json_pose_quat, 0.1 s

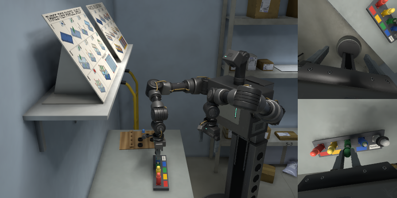R 534 -130 124, 0 0 -100, -45 -89 0, 20. L 369 117 286, 0 0 -100, 0 -100 0, 110. Base. Camera 1267 1042 1060, -46 -81 -37, -87 50 -1
{"right": {"position": [0.534, -0.130, 0.124], "rotation": [0.000, -0.973, 0.230, 0.001], "gripper": 0.020}, "left": {"position": [0.369, 0.117, 0.286], "rotation": [0.000, -1.000, -0.001, 0.000], "gripper": 0.110}, "base": [0.000, 0.000, 0.000]}

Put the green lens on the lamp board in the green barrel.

{"right": {"position": [0.534, -0.131, 0.121], "gripper": 0.017}}
